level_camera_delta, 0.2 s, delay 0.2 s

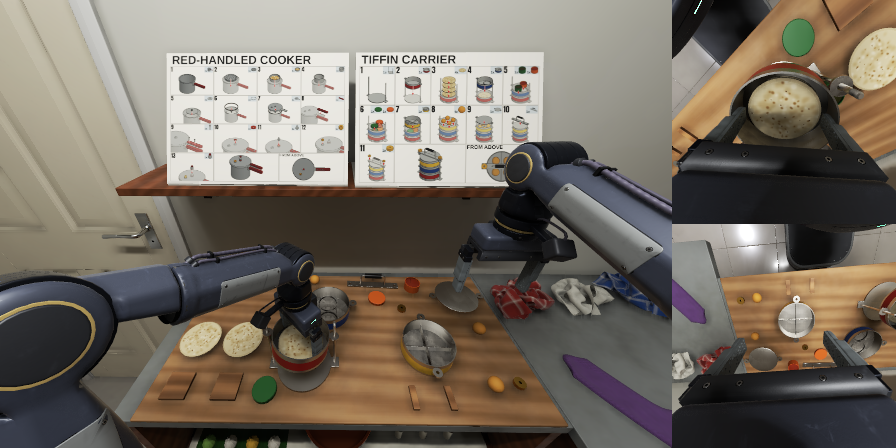R 288 328 329, 0 100 0, -100 0 0, 110. L -84 525 357, 1 100 0, -70 0 71, 106. Base. Head 0 31. Camera 652, 0 51 86, 100 0 0

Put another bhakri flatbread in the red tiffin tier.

R500500500500500500500 L413535530500500500503 B500500500 E499501
